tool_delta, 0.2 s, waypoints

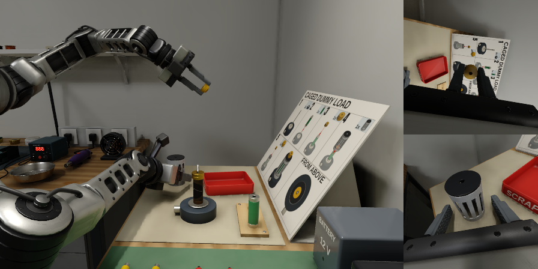R -80 293 747, 38 42 82, 91 0 -42, 80. L 4 40 809, 78 62 10, 63 -77 -15, 26. Camera 319, 0 22 98, 100 1 0

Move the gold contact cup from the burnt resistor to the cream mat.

R513501468500500500500 L500501500500500500474
